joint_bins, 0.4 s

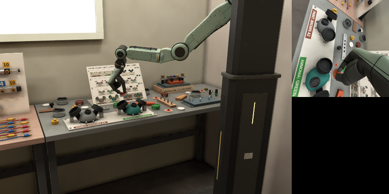R joints -70 39 56 -15 -81 -6, 350 588 140, 13 -48 -87, 36 84 -41, 0, tips 19 43 149, 21 70 150, 8 53 79, -14 50 70. Torso joints 793. Base. Camera -1286 729 568, 95 -17 -27, -18 -98 0

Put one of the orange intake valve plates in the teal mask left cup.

115 153 70 130 152 136 0 128 128 128 128 128 128 128 128 128 128 128 128 128 128 128 128
